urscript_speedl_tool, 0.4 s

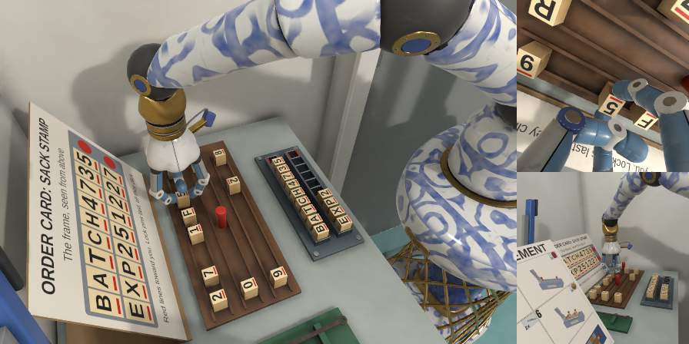R -138 524 441, -1 100 1, 38 1 -92, 29, tips 0 29 102, 17 10 147, -17 10 146. Base. Camera 568, 1 73 68, 100 -1 0

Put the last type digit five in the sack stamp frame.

speedl(in_tool([0.053, 0.014, -0.125, 0.00, 0.00, 0.00]), a=5)
rq_move(230)
set_thumb([0.000, 0.000, 0.000])
set_index([0.000, 0.000, 0.000])
set_middle([0.000, 0.000, 0.000])
set_base([0.000, 0.000, 0.000])
